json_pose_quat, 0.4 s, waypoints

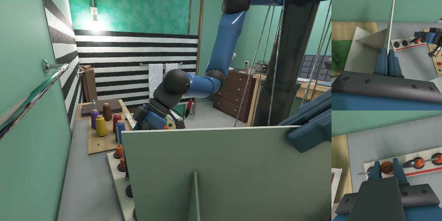R 700 -209 175, 56 -25 -79, -41 -91 1, 30. L 710 133 353, 41 -60 -69, -70 -69 18, 7. Base. Camera 937 132 443, -70 -62 -36, -67 74 2
{"right": {"position": [0.700, -0.209, 0.175], "rotation": [0.070, 0.926, -0.196, 0.315], "gripper": 0.030}, "left": {"position": [0.710, 0.133, 0.353], "rotation": [0.228, 0.860, -0.322, 0.324], "gripper": 0.007}, "base": [0.000, 0.000, 0.000]}

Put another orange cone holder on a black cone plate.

{"right": {"position": [0.699, -0.209, 0.104], "rotation": [0.069, 0.925, -0.196, 0.317], "gripper": 0.000}, "left": {"position": [0.710, 0.133, 0.354], "gripper": 0.000}}
